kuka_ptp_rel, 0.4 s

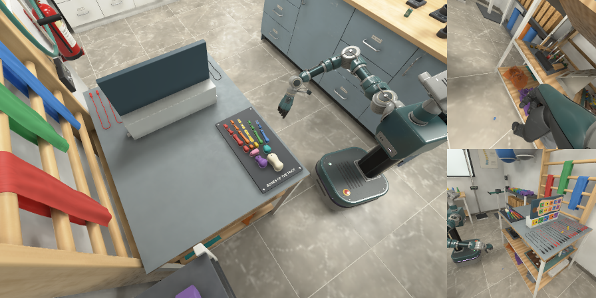R joints 66 96 -88 96 127 -47 -69, 403 -442 516, 0 0 -100, 68 74 0, 19, tips 15 24 124, 15 71 126, 6 43 74, -10 40 66, -22 39 59. Torso joints 327. Base. Camera 1022 330 1692, -11 -47 -88, -96 27 -2

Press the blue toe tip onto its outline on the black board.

PTP_REL {A1 -1.39, A2 0.27, A3 2.00, A4 0.29, A5 -0.12, A6 -0.46, A7 0.51}
GRIP(18.8)
SET_torso({t1 -33.0})
